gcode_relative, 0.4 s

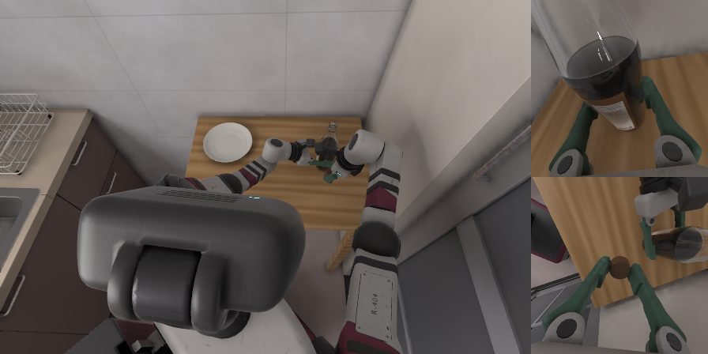R 511 144 163, 1 29 -96, 97 23 8, 30. L 609 234 70, 77 -52 -37, -56 -83 0, 65. Camera 78 -76 919, 31 40 -86, 74 -67 -5

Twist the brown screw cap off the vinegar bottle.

T1 G91 G1 X3.9 Y1.0 Z-63.4 A8.6 B0.7 C-13.4 S0.0
T2 G91 G1 X-0.4 Y0.5 Z-1.2 A0.0 B0.0 C0.0 S99.6
